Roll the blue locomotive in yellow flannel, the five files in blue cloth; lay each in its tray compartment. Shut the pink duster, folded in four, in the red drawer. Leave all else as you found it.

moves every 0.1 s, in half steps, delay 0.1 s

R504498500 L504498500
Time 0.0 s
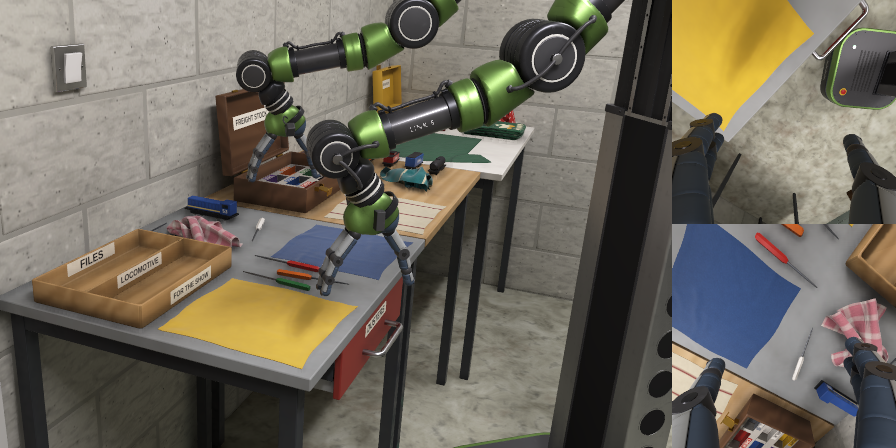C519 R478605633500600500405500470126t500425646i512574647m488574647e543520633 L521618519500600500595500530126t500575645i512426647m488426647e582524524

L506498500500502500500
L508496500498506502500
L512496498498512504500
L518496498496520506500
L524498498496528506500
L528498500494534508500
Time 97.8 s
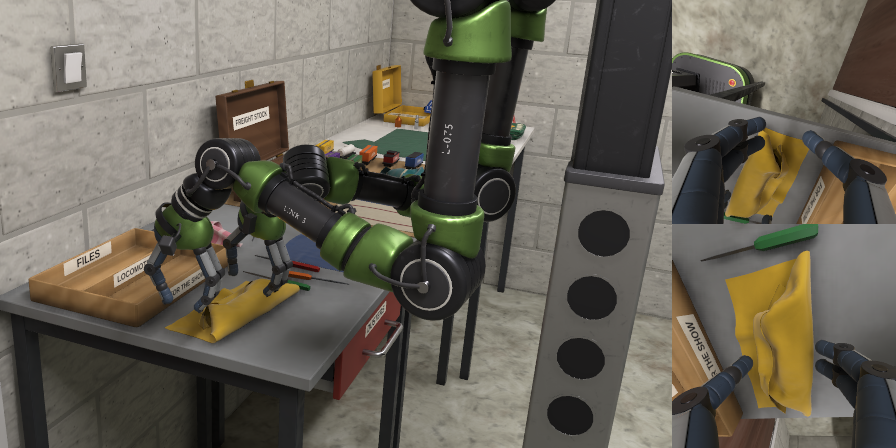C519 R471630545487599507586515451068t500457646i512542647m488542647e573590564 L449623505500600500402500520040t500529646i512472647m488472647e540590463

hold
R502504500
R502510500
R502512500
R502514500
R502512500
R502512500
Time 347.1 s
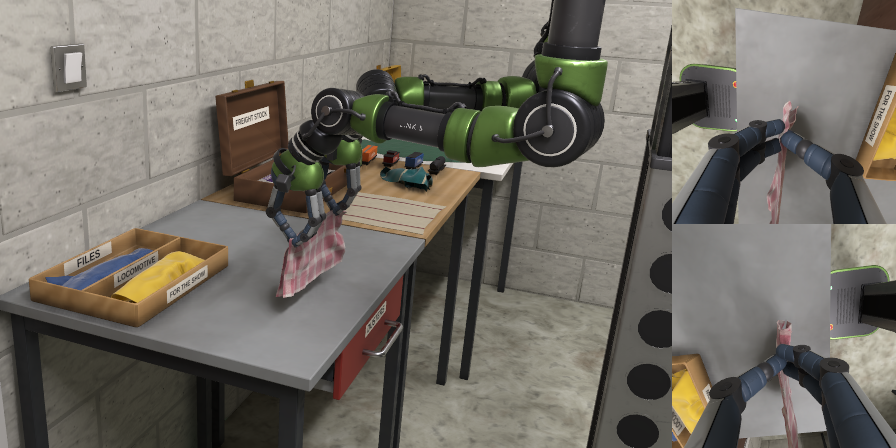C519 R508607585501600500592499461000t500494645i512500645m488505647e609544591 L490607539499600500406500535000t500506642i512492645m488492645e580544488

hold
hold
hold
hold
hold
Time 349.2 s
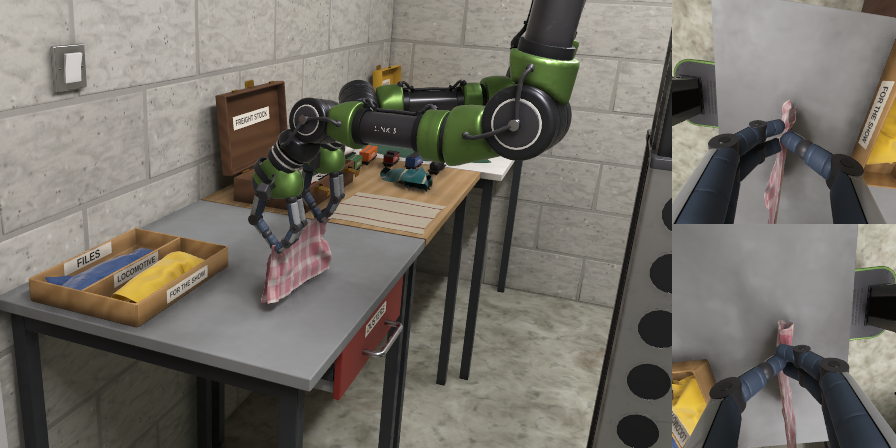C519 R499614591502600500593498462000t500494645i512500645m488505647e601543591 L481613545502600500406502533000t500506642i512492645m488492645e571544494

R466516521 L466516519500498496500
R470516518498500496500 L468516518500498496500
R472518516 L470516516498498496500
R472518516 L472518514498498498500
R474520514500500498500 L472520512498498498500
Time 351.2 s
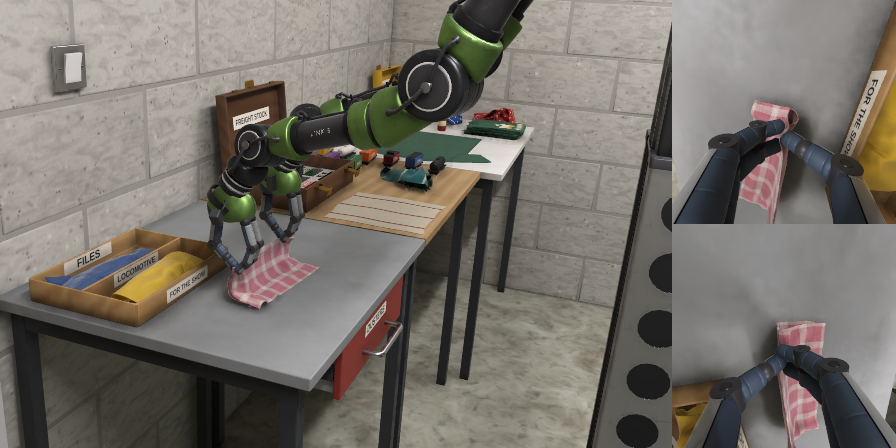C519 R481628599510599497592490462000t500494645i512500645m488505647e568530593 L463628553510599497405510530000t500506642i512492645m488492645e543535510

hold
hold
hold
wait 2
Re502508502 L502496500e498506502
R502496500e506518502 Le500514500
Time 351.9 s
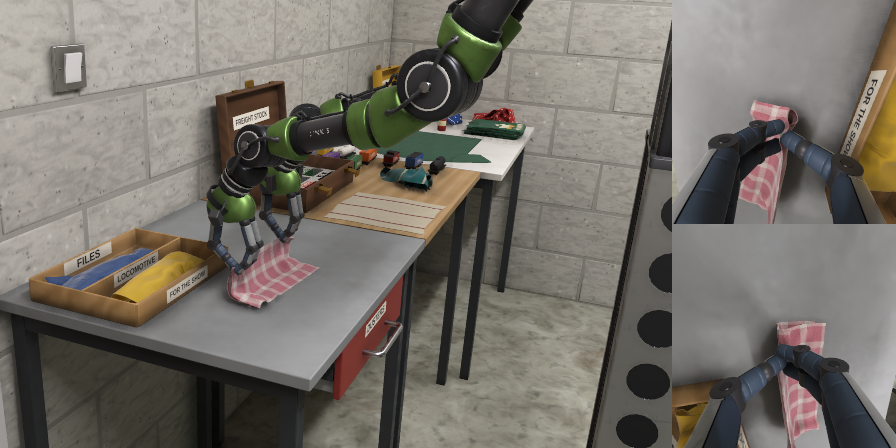C519 R481628599510599497592490462000t500494645i512500645m488505647e568530593 L463628554510599497405510530000t500506642i512492645m488492645e542535510

Re512528500 Le504522498
Re512532500 Le506528496
Re514538500 Le506534496
Re514544500 Le508540496
Re516548500 L502498498e508544494
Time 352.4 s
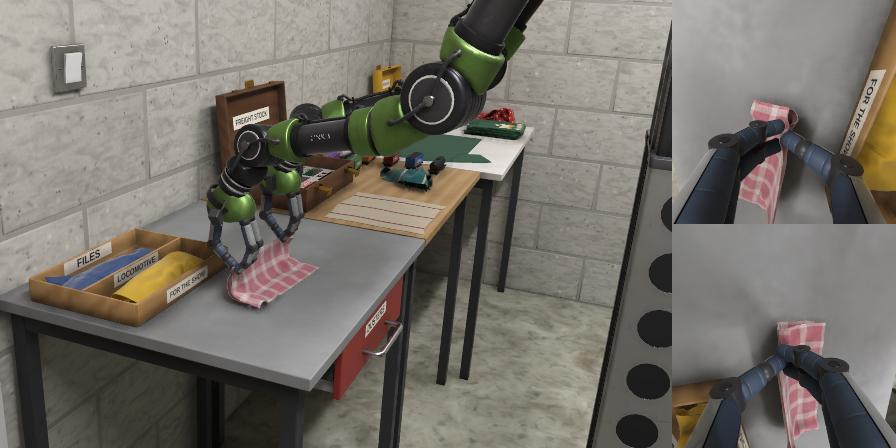C519 R481628600510599497592490462000t500494645i512500645m488505647e571536593 L462628554510599498405510530000t500506642i512492645m488492645e544541509

Re516552500 Le508548494
Re514554500 Le508552496
Re512556500 Le506554496
Re510556500 Le506554496
Re508556500 Le504552498
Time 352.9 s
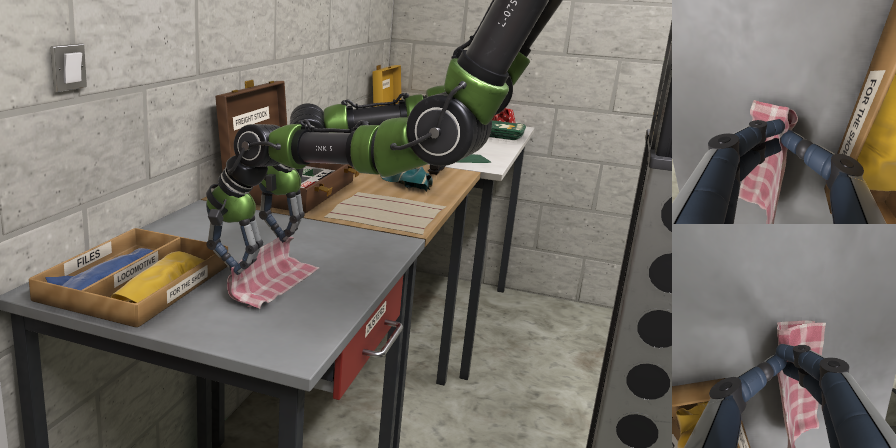C519 R481628600509600497592490462000t500494645i512500645m488505647e576548593 L462628554510599497405510530000t500506642i512492645m488492645e547552507

Re506554500 Le502552498
Re504554502 Le500552500
Re504554502 Le500552500
Re502552502 Le498552502
Re500552502 Le498550502
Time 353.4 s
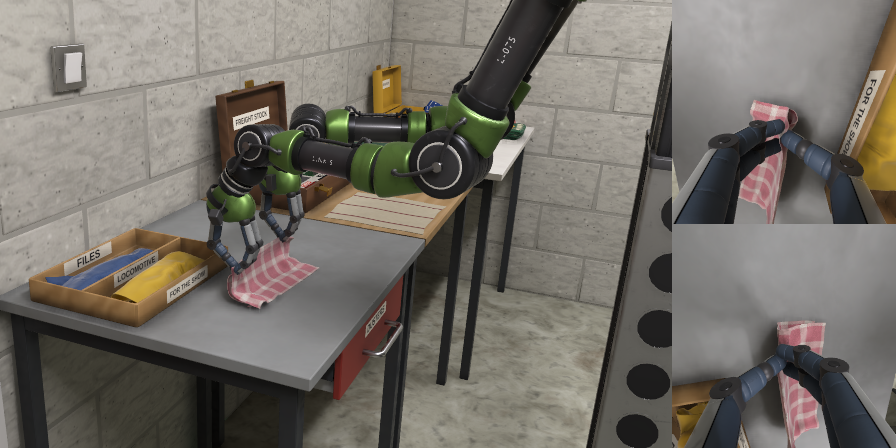C519 R481628599509599497592490462000t500494645i512500645m488505647e578561593 L462628554510599498405510530000t500506642i512492645m488492645e549564506

Re498550502 Le496550502
Re498550502 Le496548502
Re496544502 Le494544504
R502500500e496536502 Le494536504
Re494530502 L502500500e494528504
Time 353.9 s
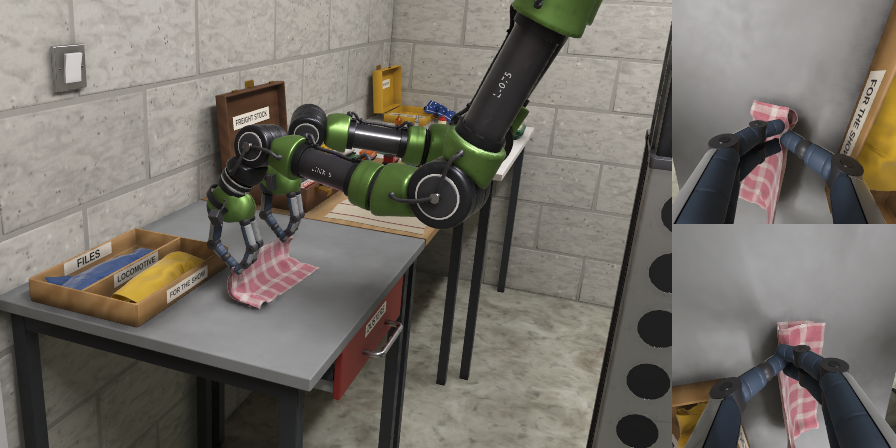C519 R481628599509599497592490462000t500494645i512500645m488505647e579572593 L463628554510599498405510530000t500506642i512492645m488492645e549575506

Re494524502 Le494522504
hold
Re496512502 Le494512502
hold
hold
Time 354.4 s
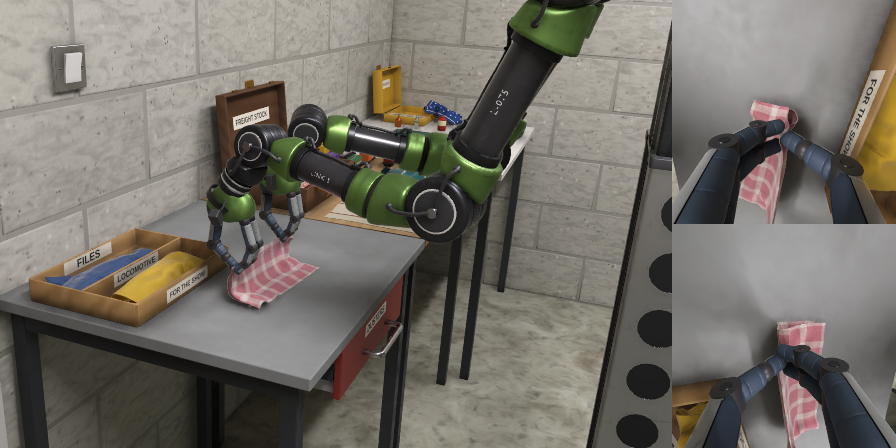C519 R481628599510599497592490462000t500494645i512500645m488505647e578577593 L462628554510599497405510530000t500506642i512492645m488492645e548580506

hold
hold
R496502504 L494502502498498500500
R488504508498500500500 L486504506
R484506510498500502500 L482506510498498502500
R482508510 L480506510
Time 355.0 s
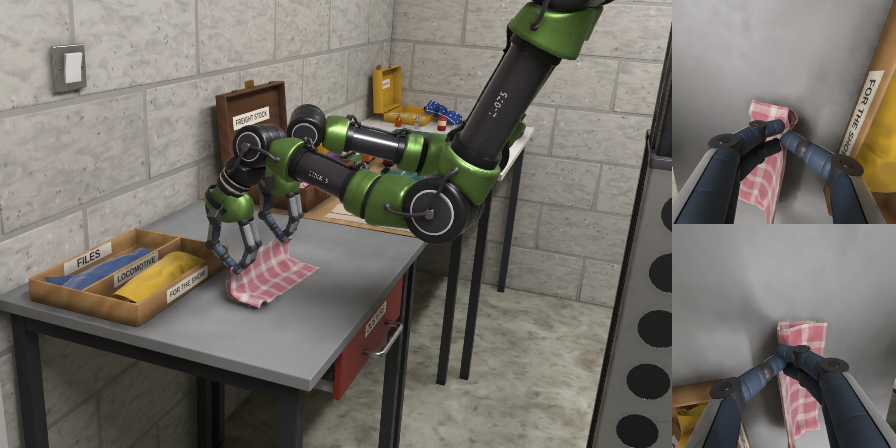C519 R480629600510599496592490462000t500494645i512500645m488505647e577577593 L461629554510599497405511530000t500506642i512492645m488492645e547580507

R484508510 L482508508
R486508510502500502500 L482508508502498504500
R488510508502500504500 L486510508
R488512508502500504500 L488512508502498504500
R488514508502500504500 L488512506
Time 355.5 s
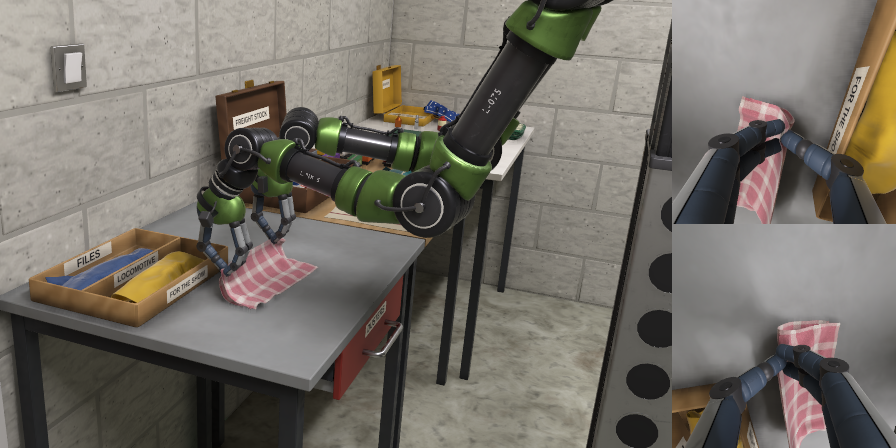C519 R476631602508600496592491462000t500494645i512500645m488505647e574576594 L457631556508600497405509529000t500506642i512492645m488492645e544578509

R488514508502500504500 L488514506502500504500
R488516506502500504500 L488516506502500504500
R490514506502500504500 L490516506500500506500
R492516506502500504500 L492516504
R494516506502500504500 L494516504502500504500
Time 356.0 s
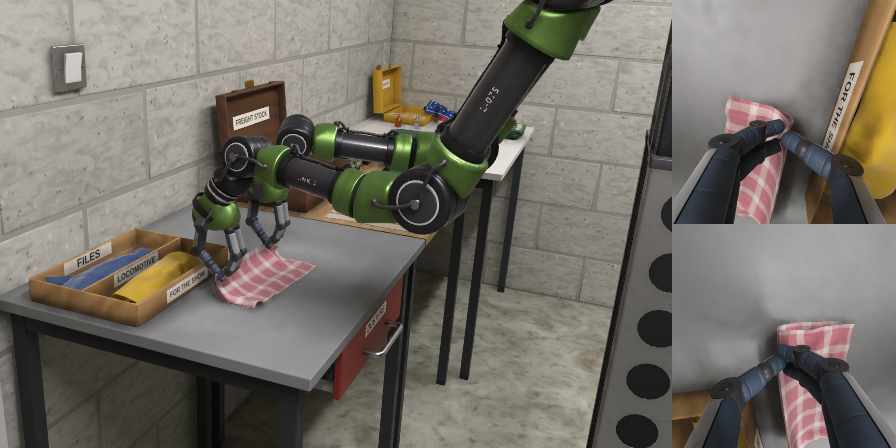C519 R473634604506600498592494462000t500494645i512500645m488505647e573575594 L454634558506600498404506528000t500506642i512492645m488492645e543578510

R496516504502500504500 L496516502502500504500
R498516504502500504500 L496516502502500504500
R498516502502500504500 L498516502500500504500
R500516502500500504500 L498516502500500504500
R500510502
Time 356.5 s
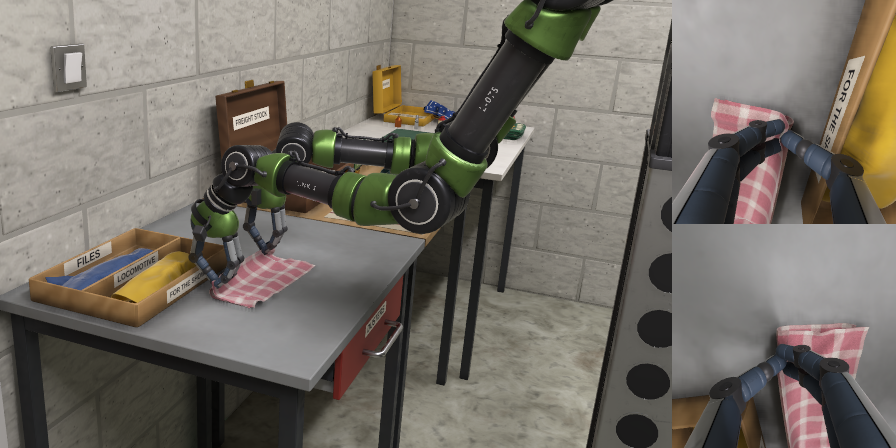C519 R471638605503600499592497462000t500494645i512500645m488505647e572575594 L452638559503600499404503528000t500506642i512492645m488492645e542578510

R500504502500500502500
hold
L502500498
hold
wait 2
R502500500502500504500t500514493i500494496m500488494 L502500500504500506500t500492497i500508497m500507497
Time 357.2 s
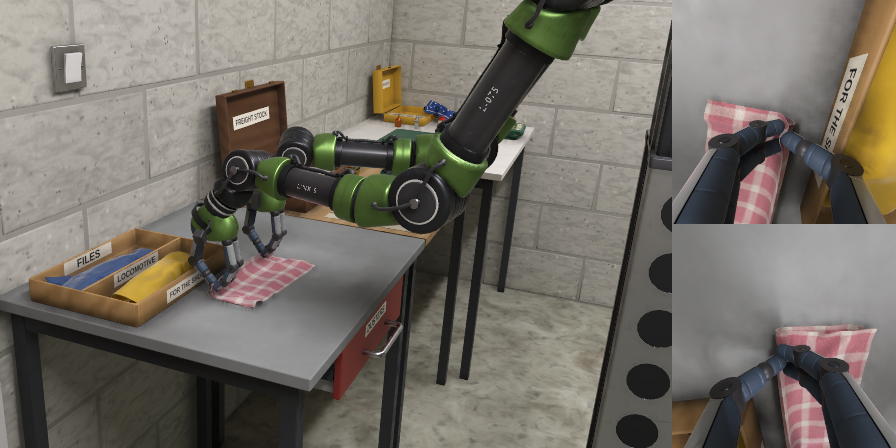C519 R471640605502600499592498462000t500494645i512500645m488505647e572575594 L452640559502600499404502528000t500506642i512492645m488492645e543578510

R500502500504500506500t500505497i500502499m500497497 L500500500506500510500t500499500i500502499m500502499
R500502500504500508500t500494500i500511501m500506499 L500502500506500512500t500507503i500495501m500495501
R500500500504500508500t500495501i500508502m500504500 L500500500504500512500t500511503i500492501m500492501
R498500500t500487502i500513502m500512501 L502500500502500510500t500512503i500491502m500491502
R498500502502500504500m500509501 L502498500502500510500t500507501m500495501
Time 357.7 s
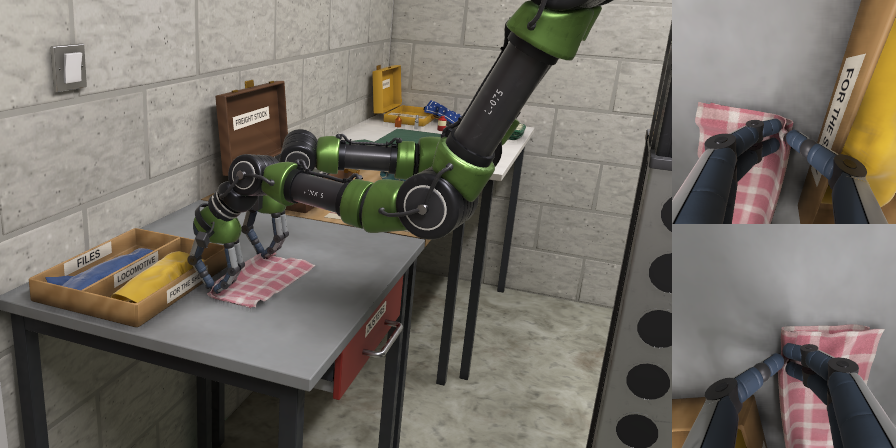C519 R470640605497600501592503462002t500490645i512508646m488509646e574576594 L452640559495600502404495528009t500513645i512487646m488487646e545579509

R498498502t500494500m500506500 L500498502502500508500
L500496500502500508500i500499500
R500492500500500502500 L500492500
R500488500 L500488500
R500482500 L500482502
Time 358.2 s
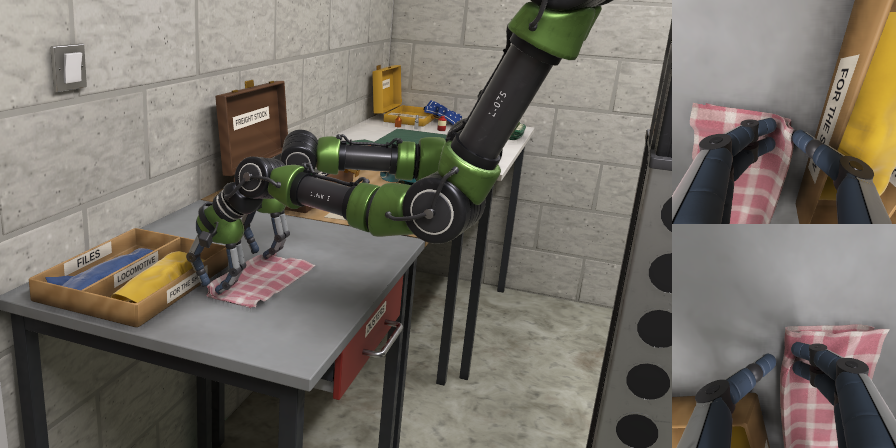C519 R469640605496600502592505462017t500483645i512517647m488516647e574576594 L451639559490599503405489528018t500518645i512483647m488484647e548580507

R502478500t500497500i500502500m500503500 L502476502t500502500i500498500m500497500
R502472500 L504472500
R506470500t500498500i500502500 L506472498500498500500
R510470500502500502500 L508470498
R514468498 L512466498
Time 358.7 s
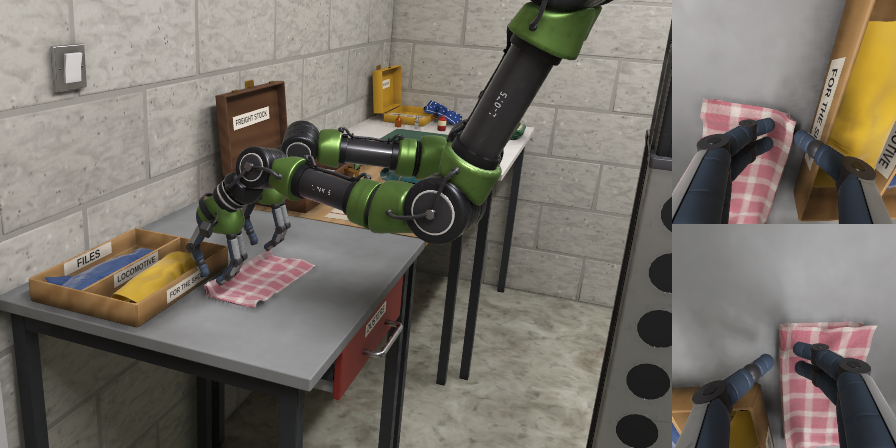C519 R470634605495600502592505462022t500480645i512518647m488519647e575576594 L451634559489599503405489528022t500520645i512482647m488481647e548580507

R516464498 L516464498500498500500
R518464498500500502500 L518464496
R514474498 L512474498500498500500
L508486498
hold
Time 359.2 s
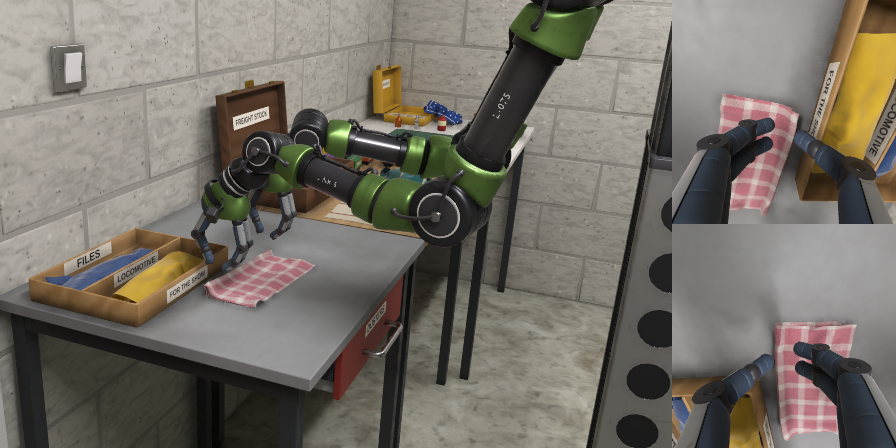C519 R473628605494600503592507462022t500480645i512519647m488519647e579578594 L454628559489599503404489527022t500520645i512481647m488481647e550581507

R502498500
hold
R504496502500502500500t500496500i500504500m500504500 L502498500500498500500t500504500i500495500m500496500
R514492508500506502500t500491500i500509500m500509500 L506496504500490498500t500506500i500494500m500495500
R524488514500512502500 L510494510500482496500t500505500m500495500
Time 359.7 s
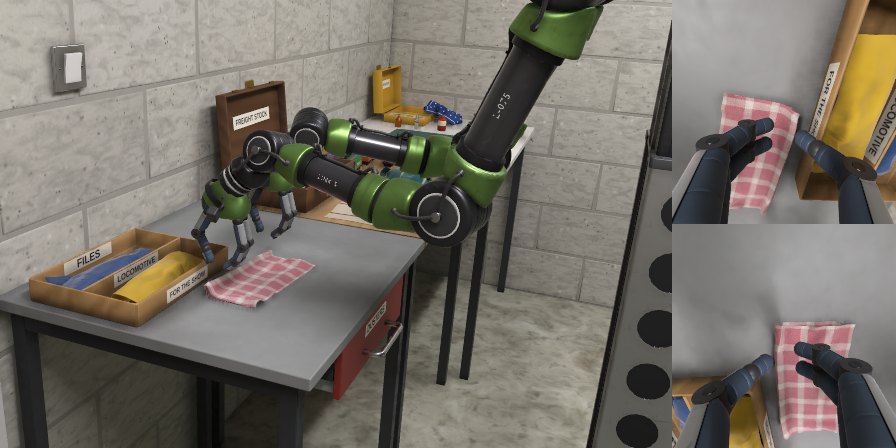C519 R473628605494600503592507461026t500478645i512520647m488521647e579578594 L454628559490599503404489526025t500522645i512479647m488479647e550581506

R532484520498516504500 L512492514500474496500
R534484521498516504500 L514494516498470496500
R534484521498516502500 L514494518498468496500
R534486519500516502500 L514496518500468496500
R534488517498518502500 L514496518500468496500
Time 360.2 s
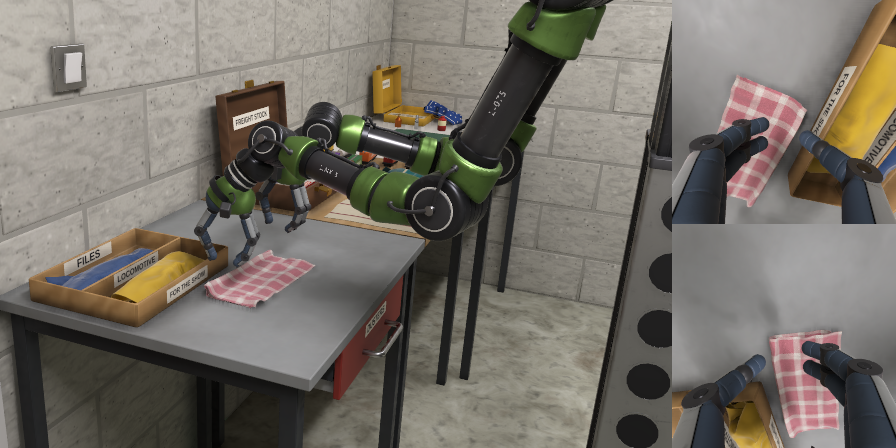C519 R479625610492600502587508451040t500471646i512528647m488528647e585581594 L457627562492600501400492506033t500526645i512476647m488475647e549580510

R534490515498518502500 L516498518500466496500
R534492513498518502500 L516498518500464496500
R534494513500518502500 L516498520500462496500
R534498511498518502500 L518500522500460496500
R534498511498520502500 L520502524500458496500
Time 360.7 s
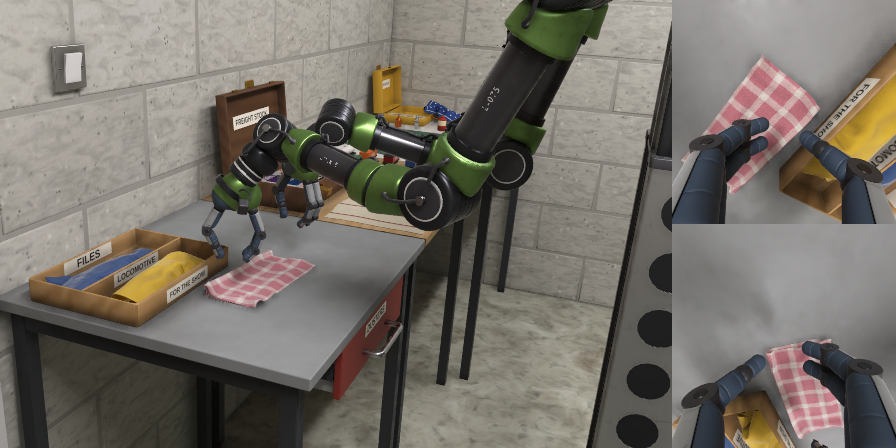C519 R486623613490599502579509440040t500471646i512528647m488528647e590583594 L460627566496600499402496479033t500526645i512476647m488475647e547578515

R534498511498520502500 L520506524502456496500
R532498512500520502500 L520508526502456498500
R532498510498520502500 L520508526502454498500
R532498510498520504500 L520508524500454496500
R534498509498520504500 L518510522500456496500
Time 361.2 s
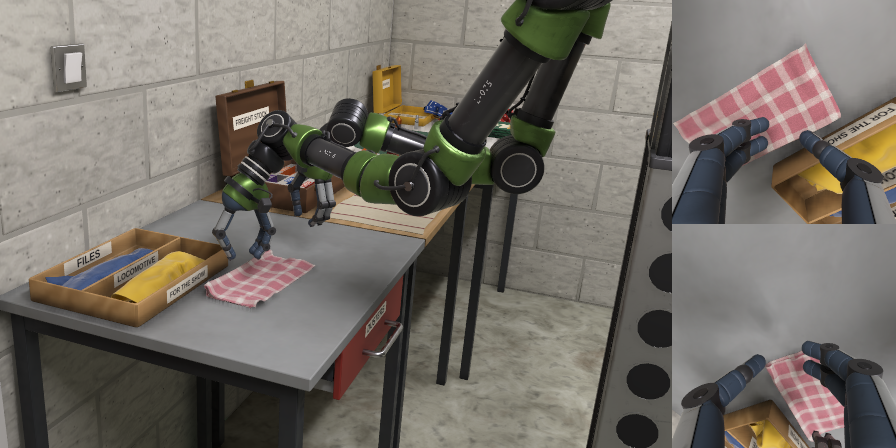C519 R493623616489599502569510428040t500471646i512528647m488528647e596584594 L464628572498600500415498447033t500526645i512476647m488475647e544575521

R534498509500520502500 L518510520502460498500
R534498507500520502500 L516512518502464498500
R534498505498520502500 L514510516502466498500
R534498503498520504500 L512512512500470498500
R532498506498520504500 L510512512502472498500
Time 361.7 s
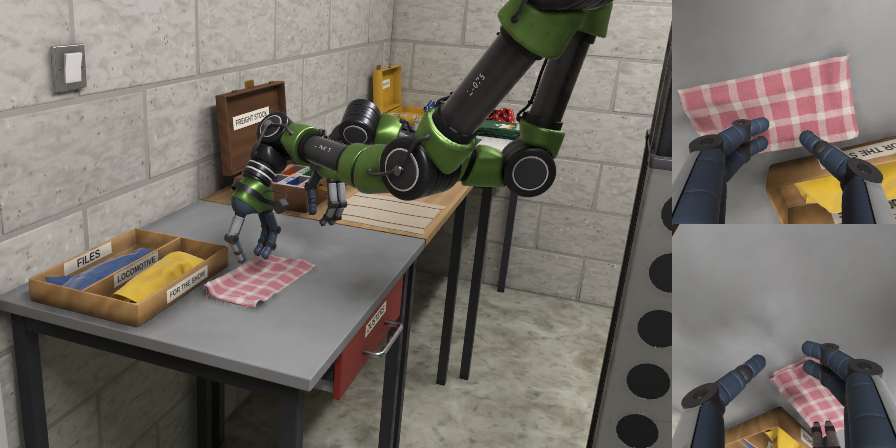C519 R500623618487599503557510418040t500471646i512528647m488528647e602585594 L467631576500600500434500425033t500526645i512476647m488475647e540570527

R532500504500522504500 L510514510502474500500
R532498504500522504500 L508514510502476500500
R534500501500522502500 L508516508500478500500
R534498501498522502500 L508516506500480498500
R532498500498522502500 L506516504500482500500
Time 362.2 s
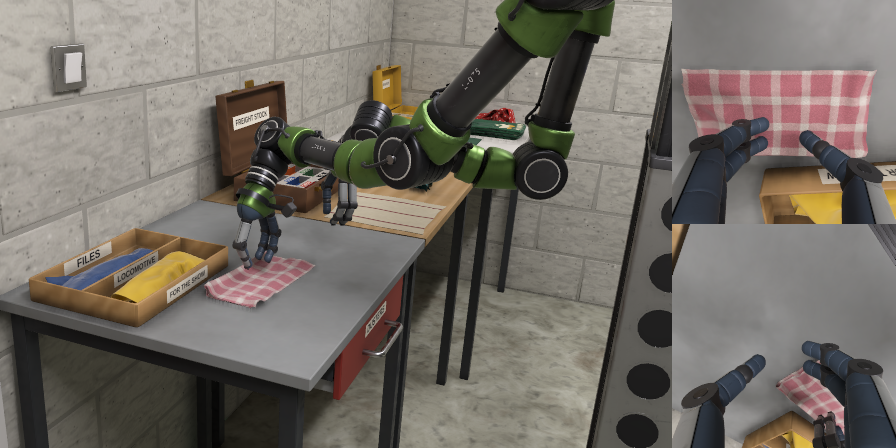C519 R507623619484599505542511410040t500471646i512528647m488528647e608586593 L469635579500600501450501414033t500526645i512476647m488475647e538567531

R530498500498522504500 L506516502500486500500
R522498500 L504512502500490500500
R512500500500508502500 L502504500
hold
hold
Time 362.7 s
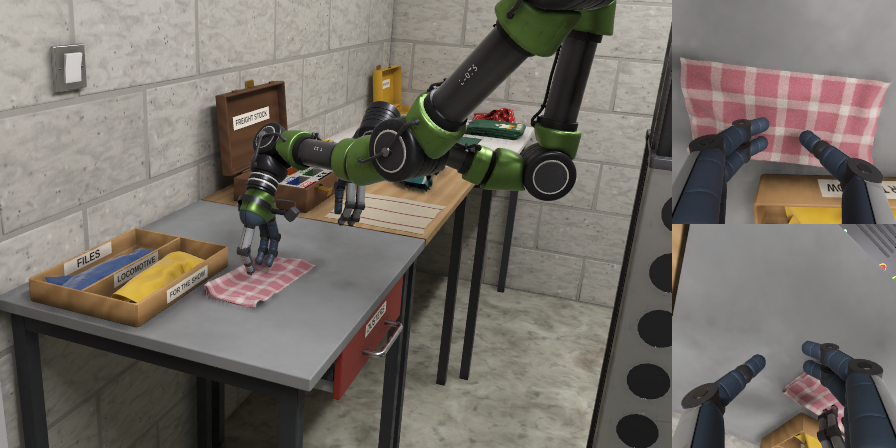C519 R512623620483598505531511406040t500471646i512528647m488528647e612587593 L470637580501600501457501410033t500526645i512476647m488475647e536565533

hold
hold
R502498498
R502498496
hold
R502498496
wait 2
L502504498t500501500i500499500m500499500
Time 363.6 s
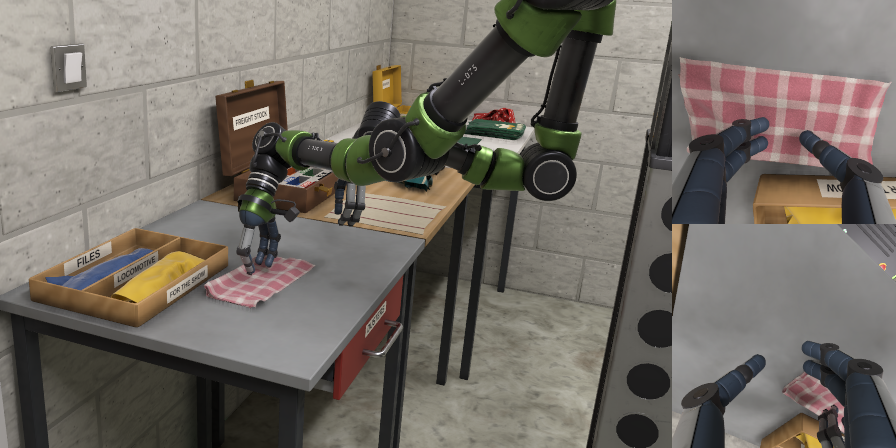C519 R512623619483598506531511406040t500471646i512528647m488528647e612587593 L470637579501600501457501410033t500526645i512476647m488475647e536565533

L504510498502502500500
L504512498
L502514498
L502514498
L502512498
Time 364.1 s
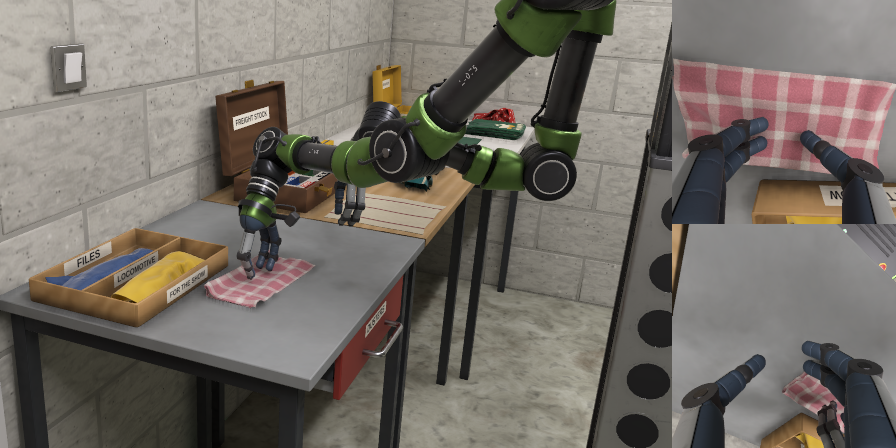C519 R512623619483598506531511406040t500471646i512528647m488528647e612587593 L470640579501600502457502410035t500527645i512475647m488475647e536565533

L502508498
hold
L502500498
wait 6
L502500498
L502504498498498500500
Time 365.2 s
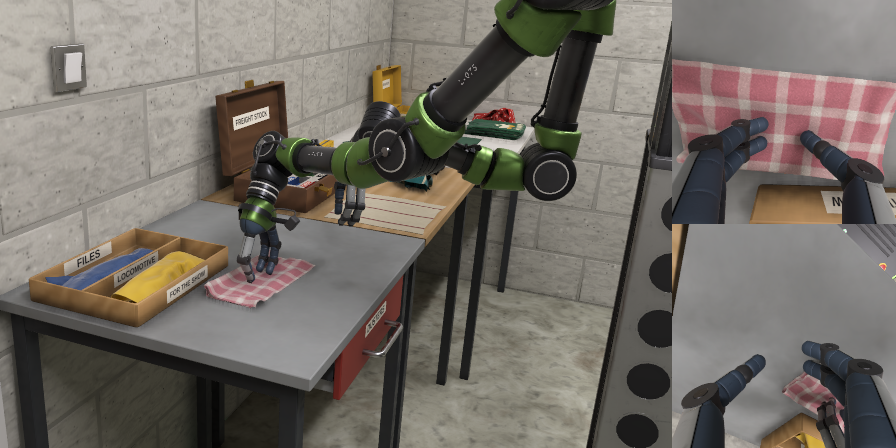C519 R512623619483598506531511406040t500471646i512528647m488528647e612587593 L470642579501600502456502410035t500527645i512475647m488475647e536565533

L502508498
L502508498
L502506498
hold
hold
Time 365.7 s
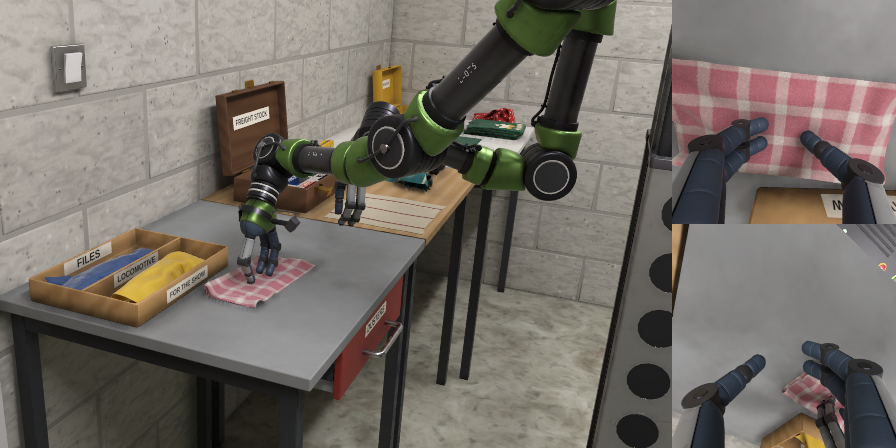C519 R512623619483598506531511406040t500471646i512528647m488528647e612586593 L470643579501600501457501410035t500527645i512475647m488475647e535564534

Li500499500
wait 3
Lt500500501
hold
hold
L502504498t500497499i500502499m500502499
Lt500490497i500508498m500508498
L502502498t500484495i500512497m500512497
L502502498t500485495i500512497m500512497
L502500498500500502500t500488496i500510497m500510497
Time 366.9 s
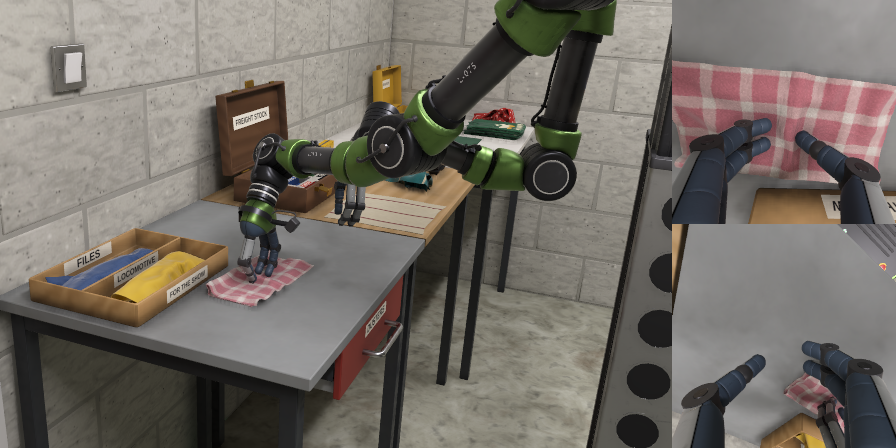C519 R512623619483598506531511406040t500471646i512528647m488528647e612587593 L470643579501600500457501410020t500518643i512481645m488481645e535564534

L502500498t500492498i500508498m500508498
L502502498t500497500i500505500m500505500
Lt500501502i500501501m500501501
L502504498t500503503i500499502m500499502
Lt500504503i500498502m500498502
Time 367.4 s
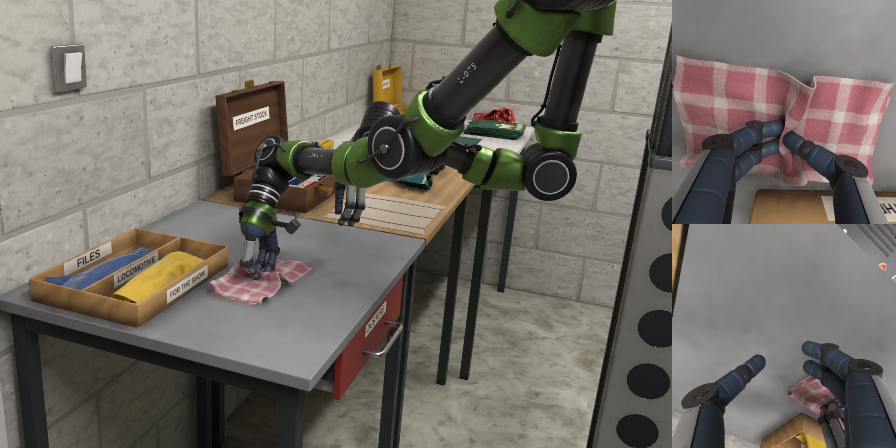C519 R512623619483598506531511406040t500471646i512528647m488528647e612587593 L470643579500600500457500410001t500508641i512490643m488490643e535564534

Lt500504502i500497502m500497502
Lt500504502i500497502
Lt500504502i500496502m500497502
Lt500505502i500495502m500496502
L502504498t500506503i500495503m500495503
Lt500507503i500495503m500495503
Lt500500502i500500502m500501502
Lt500498501i500502501
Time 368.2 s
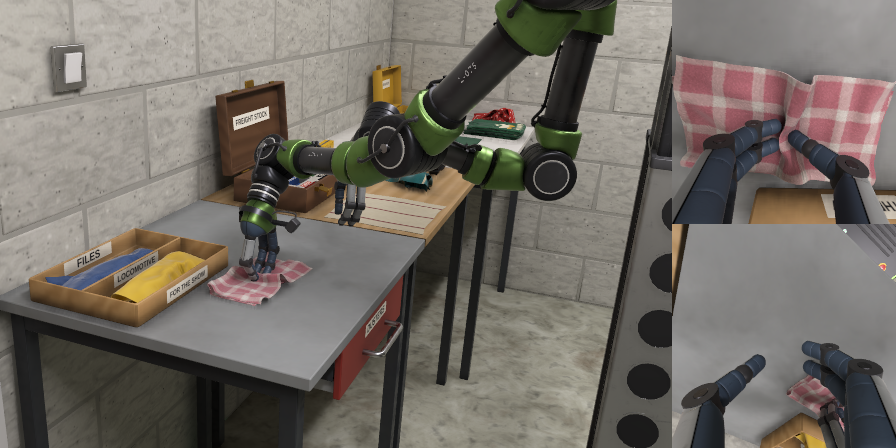C519 R512623619483598506531511406040t500471646i512528647m488528647e612587593 L470643579500600500457500410008t500513644i512488645m488489645e535564535

L502504496i500502501m500503501
Lt500497501i500503501m500504501
Lt500496501i500503501
Lt500496500i500504500m500505500
L504506496t500494500i500505500m500506500
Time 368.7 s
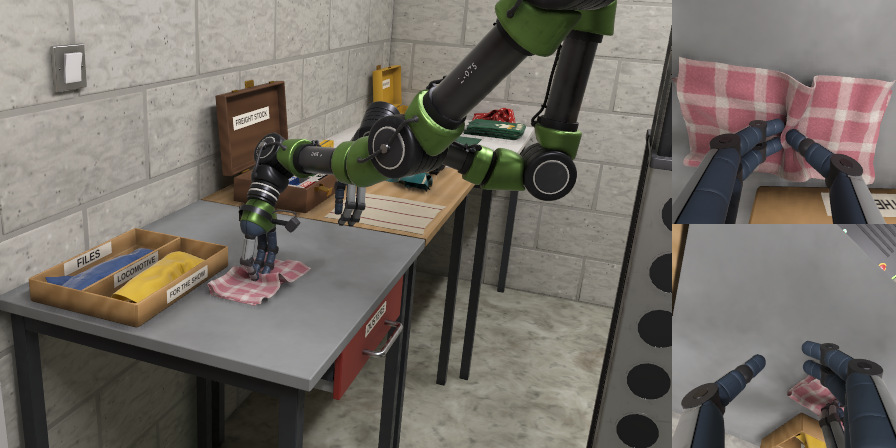C519 R512623619483598506531511406040t500471646i512528647m488528647e612587593 L470642579500600501457500410001t500510646i512492647m488492647e535564534

L504506496t500499500i500506500
L504504496t500499499m500501499
Lt500497498m500503498
Lt500489496i500506497m500508497
Lt500483493i500510495m500512495
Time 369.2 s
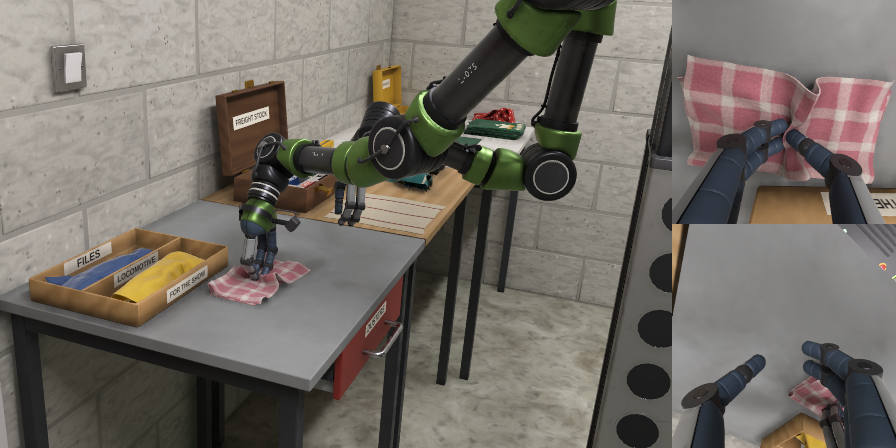C519 R512623619483598506531511406040t500471646i512528647m488528647e612587593 L470642579500600500457500410000t500511646i512495647m488494647e535564534

Lt500480490i500513493m500515493
hold
L504506498
hold
hold
L504504498
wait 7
L504506498
hold
hold
L502502496502500498500
L502500496502502496500
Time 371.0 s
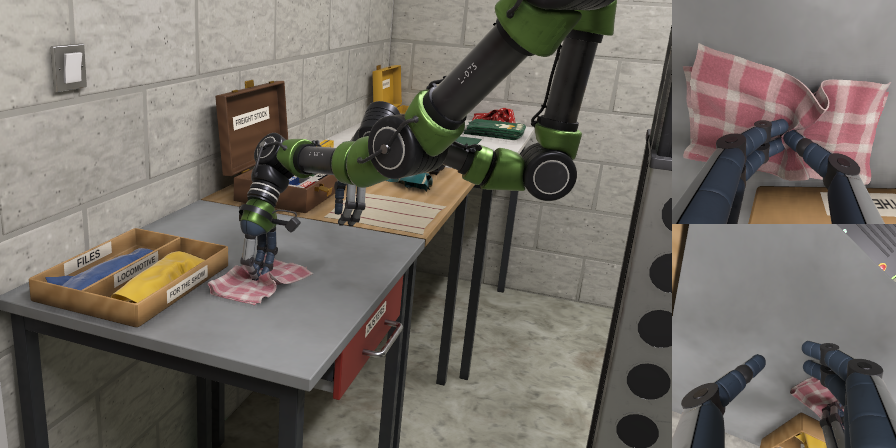C519 R512623619483598506531511406040t500471646i512528647m488528647e612587593 L470642579499600500457500410000t500508646i512496647m488495647e535564534

L504496496
L504492498
L504488498
L502486498
L502484498
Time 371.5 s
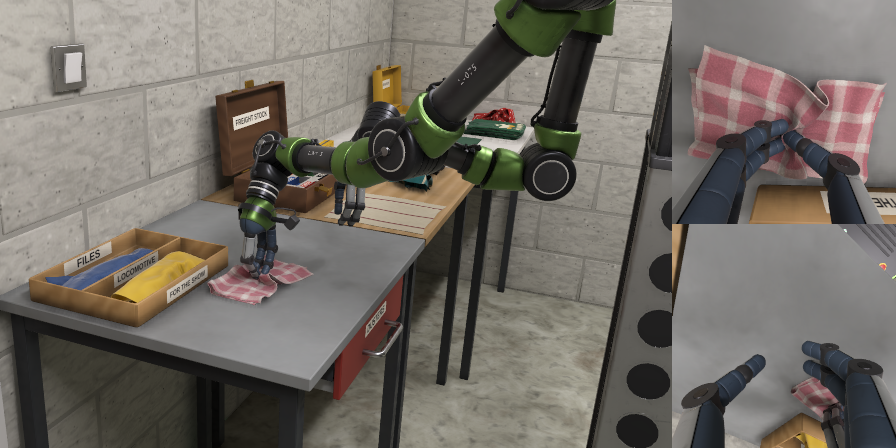C519 R512623619483598506531511406040t500471646i512528647m488528647e612587593 L470641579501600501457502410000t500508645i512496646m488495647e535565534

L502482498
L504478498
L504476498
L504474498
L504474496
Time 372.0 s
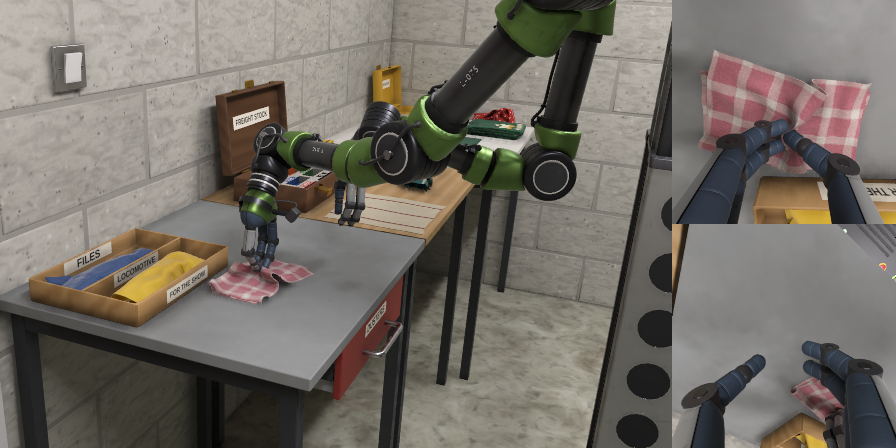C519 R512623619483598506531511406040t500471646i512528647m488528647e612587593 L470637579501600501457502410000t500508645i512496646m488495647e536566533

L504472496502500500500
L504472496
L504480498
hold
hold
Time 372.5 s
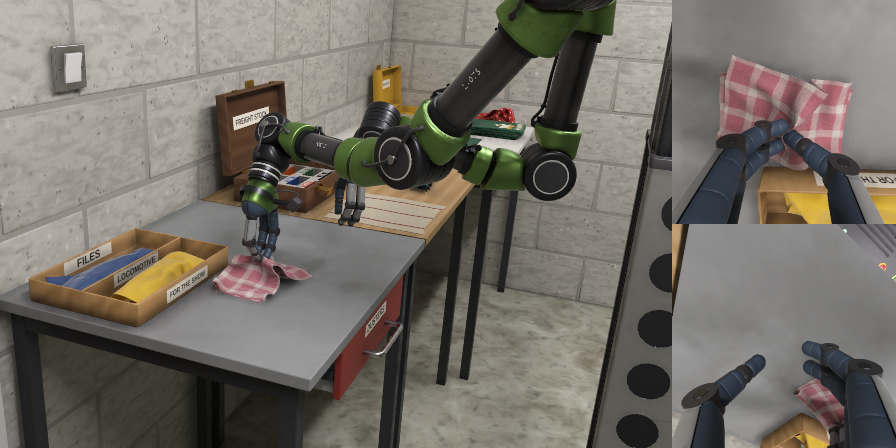C519 R512623619483598506531511406040t500471646i512528647m488528647e612587593 L471632579501600502457502410000t500508645i512496646m488495647e538567531

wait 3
L502496498
R502490498e496492500 L502490498e496490502
R502476498e496478500 L502476498e496474502
R502458498e496460500 L500458498e496458502
R502442500e494450500 L500442498e496448502
